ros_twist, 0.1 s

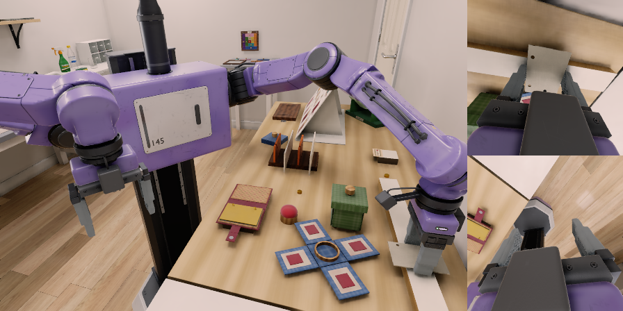R 368 -209 977, 0 0 -100, 0 -100 0, 94. L 654 281 841, 0 0 -100, 68 -73 0, 65. Base. Camera 828 -232 1303, -77 44 -47, 52 85 -5

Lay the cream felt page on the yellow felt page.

right_twist: {linear: {x: 0.000, y: 0.000, z: 0.000}, angular: {x: 0.00, y: 0.00, z: 0.00}}
right_gripper: {position: 0.094}
left_twist: {linear: {x: -0.061, y: -0.101, z: 0.086}, angular: {x: 0.00, y: 0.00, z: 0.00}}
left_gripper: {position: 0.061}
cmd_vel: {linear: {x: 0.000, y: 0.000}, angular: {z: 0.00}}
